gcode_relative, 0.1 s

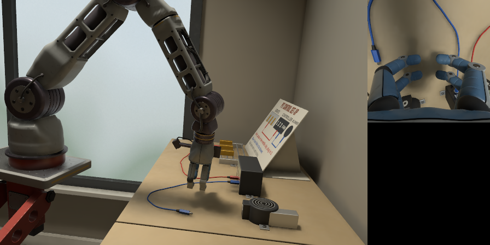R 397 -485 47, 18 9 -98, 97 12 19, 26, tips 18 -21 131, 18 21 131, -18 21 130, -18 -21 131. Base. Camera -463 -705 403, 93 30 -19, 32 -95 6

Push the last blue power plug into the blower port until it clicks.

G91 G1 X-19.5 Y5.7 Z-1.2 A-0.2 B2.2 C-1.0 S25.8
